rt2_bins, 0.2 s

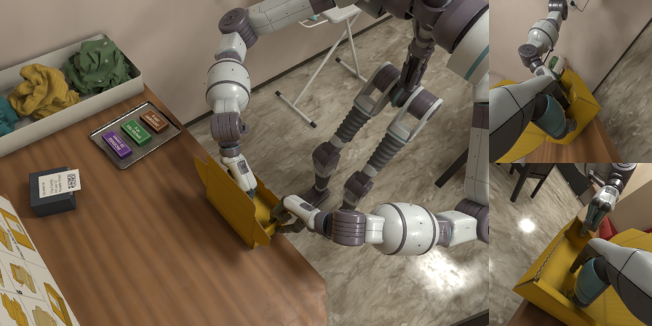R 695 -58 804, 30 0 -95, -1 100 0, 28, tips 21 25 153, 22 92 155, 9 55 93. L 660 101 836, 41 -24 -88, 10 97 -22, 1, tips 22 -44 151, 24 -75 154, 9 -56 79. Base. Camera 1148 366 1895, -43 -38 -82, -76 64 10

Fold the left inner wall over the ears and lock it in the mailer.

0 128 128 128 128 128 128 192 128 128 128 128 128 128 128 128 128 128 129 129 118 127 122 255 129 129 129 129 129 127 128 128 128 128 128 128
